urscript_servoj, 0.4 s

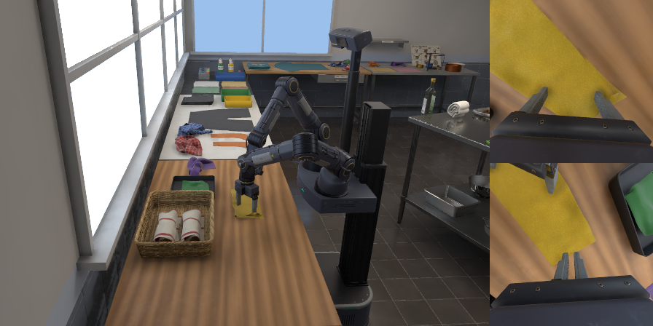R joints -41 49 -7 96 -28 42 -6, 454 50 58, 19 -2 -98, 87 -45 18, 10. L joints 35 49 48 102 -65 63 -97, 469 220 14, 0 0 -100, -62 79 0, 92. Torso joints 490. Base. Camera 616 1813 905, -8 -92 -39, -100 8 2
servoj([-0.7215, 0.8593, -0.1178, 1.6724, -0.4885, 0.7345, -0.1055]) # right
rq_move(231) # right
servoj([0.6162, 0.8599, 0.8358, 1.7866, -1.1352, 1.1056, -1.6982]) # left
rq_move(43) # left
set_torso([0.490])
set_base([0.000, 0.000, 0.0000])

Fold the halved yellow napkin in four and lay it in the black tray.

servoj([-0.6187, 0.9969, -0.0535, 1.4547, -0.3384, 0.8981, -0.1128]) # right
rq_move(238) # right
servoj([0.6175, 0.8612, 0.8352, 1.7868, -1.1358, 1.1033, -1.6981]) # left
rq_move(42) # left
